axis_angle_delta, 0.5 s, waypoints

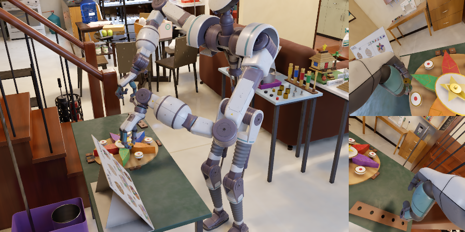R 380 -541 964, 0 0 -100, 95 -32 0, 23, tips 24 28 133, 25 89 135, 8 55 93. L 647 -98 924, -1 -1 -100, -98 -22 1, 19, tips 21 -39 153, 30 -77 154, 6 -79 154. Camera 1435 1262 1819, -56 -70 -43, -77 64 -3

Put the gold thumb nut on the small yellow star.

right position: 0.0 0.0 0.0; rotation: 0.61 -0.78 0.16 0.1; gripper: 2.3; thumb: 0.0 0.0 0.0; index: 0.0 0.0 0.0; middle: 0.0 0.0 -0.1
left position: -3.8 -12.0 0.9; rotation: 0.14 -0.09 0.99 2.8; gripper: 0.4; thumb: 0.3 -1.7 -0.5; index: -0.1 1.1 -0.4; middle: 0.1 0.7 -0.2
